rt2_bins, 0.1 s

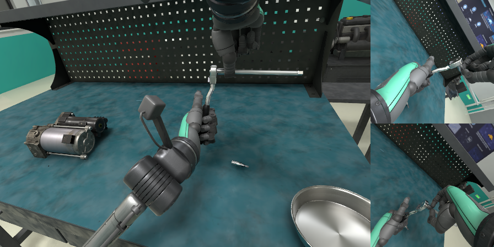R 606 75 1039, 20 -4 -98, 98 8 20, 0, tips 16 35 106, 19 53 109, 7 45 62, -10 43 56, -22 42 51. L 600 75 955, 66 -75 0, -74 -66 13, 0, tips 57 -99 78, 22 -39 59, 6 -39 51, -12 -38 47, -30 -44 56. Head 19 13. Camera 235 31 1156, 80 32 -51, 31 -95 -10

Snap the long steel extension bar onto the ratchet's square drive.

0 128 129 128 128 128 128 255 127 123 132 127 133 133 128 128 128 128 128 128 128 128 128 128 128 128 130 129 128 255 128 128 128 128 128 128 128 128 128 128 128 128 128 128 128 128 128
